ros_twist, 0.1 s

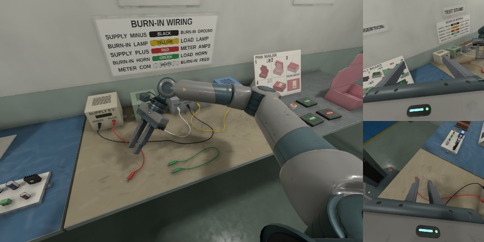R 530 4 106, -25 64 -72, 93 37 0, 29. L 442 520 327, 91 -40 -7, -41 -90 -11, 128. Base. Head -22 40. Camera 133 -30 542, 71 -28 -65, -37 -93 0

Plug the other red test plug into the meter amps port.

right_twist: {linear: {x: -0.068, y: 0.032, z: -0.029}, angular: {x: 0.01, y: 0.00, z: 0.52}}
right_gripper: {position: 0.029}
left_twist: {linear: {x: 0.000, y: 0.000, z: 0.000}, angular: {x: 0.00, y: 0.00, z: 0.00}}
left_gripper: {position: 0.128}
cmd_vel: {linear: {x: 0.000, y: 0.000}, angular: {z: 0.00}}
head: {pan: 0.00, tilt: 0.00}
